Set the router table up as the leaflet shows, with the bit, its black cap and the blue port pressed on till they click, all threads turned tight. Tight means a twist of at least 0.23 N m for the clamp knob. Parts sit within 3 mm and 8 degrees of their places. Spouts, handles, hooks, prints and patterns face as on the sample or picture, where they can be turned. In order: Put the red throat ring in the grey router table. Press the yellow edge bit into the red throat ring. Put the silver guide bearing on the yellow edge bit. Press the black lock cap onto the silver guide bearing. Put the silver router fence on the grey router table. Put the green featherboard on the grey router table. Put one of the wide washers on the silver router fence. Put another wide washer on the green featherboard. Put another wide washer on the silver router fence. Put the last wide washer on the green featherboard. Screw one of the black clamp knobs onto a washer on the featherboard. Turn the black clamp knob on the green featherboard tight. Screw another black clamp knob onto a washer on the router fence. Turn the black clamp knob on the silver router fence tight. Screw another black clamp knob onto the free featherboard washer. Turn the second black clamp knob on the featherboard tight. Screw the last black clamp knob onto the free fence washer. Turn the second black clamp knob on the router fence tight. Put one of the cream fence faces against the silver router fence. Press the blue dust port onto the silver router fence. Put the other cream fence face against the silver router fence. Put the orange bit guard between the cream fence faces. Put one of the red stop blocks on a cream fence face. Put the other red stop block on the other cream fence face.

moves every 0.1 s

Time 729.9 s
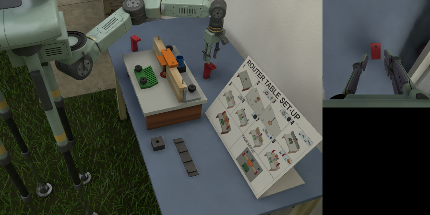C545 R560724562499600500417499445042e471670571

hold
R500501500
hold
hold
hold
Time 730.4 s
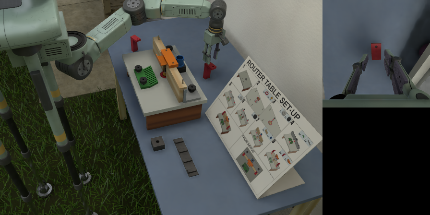C545 R560725562499600500417499445042e471671572

R500504500500498500500
R500509500
R499514500500498500500
R499516500
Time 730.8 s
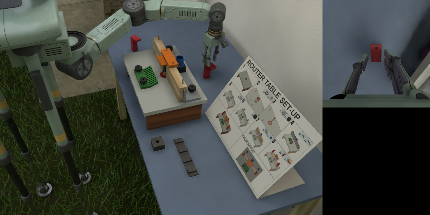C545 R560728562499600500418499443042e471672572

R500514500
R501511500500500499500
R500507500
R500504500
